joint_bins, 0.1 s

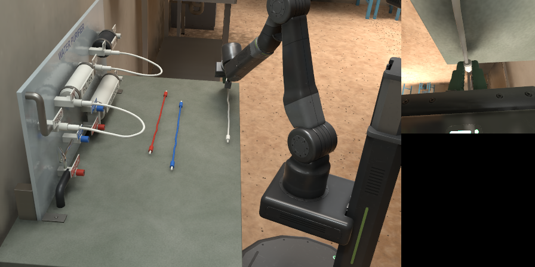R joints 26 31 106 -68 26 97, 503 -340 43, 28 -58 -76, 90 44 -1, 12. Torso joints 292. Base. Camera -177 1373 890, 36 -78 -52, -90 -44 5

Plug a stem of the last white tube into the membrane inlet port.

120 126 122 147 127 100 1 128 128 128 128
